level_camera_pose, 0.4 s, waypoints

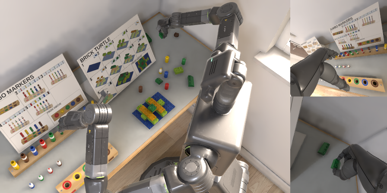R 150 1379 1298, 0 100 0, -47 0 88, 15, tips 15 26 124, 16 66 125, 6 44 63, -10 42 57, -22 41 52. L -212 1119 557, 0 100 0, 95 0 -32, 96, tips 15 12 123, 21 -106 124, 4 -106 125, -13 -107 122, -28 -104 102. Base. Camera 1455, 3 85 53, 100 -4 0
R537845574500600500453500588015t500500500i500500500m500500500r500500500l500500500 L447780389500600500595500468096t500500500i500500500m500500500r500500500l500500500 B500500500

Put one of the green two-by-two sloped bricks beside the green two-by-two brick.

R535829561500600500417500555000t502521493i503477492r500501499l500501499
